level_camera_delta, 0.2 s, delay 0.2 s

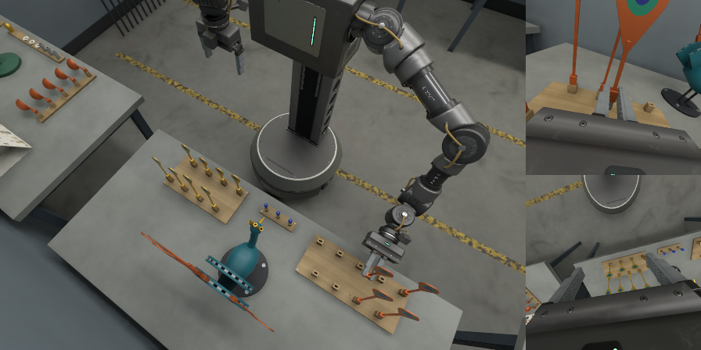R -134 617 667, 0 100 0, 81 0 -59, 110. L 285 944 117, -56 14 -82, -83 -8 55, 13. Base. Camera 1031, -3 90 44, 100 4 0

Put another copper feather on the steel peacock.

R500500500 L405479493515502524495 B500500500
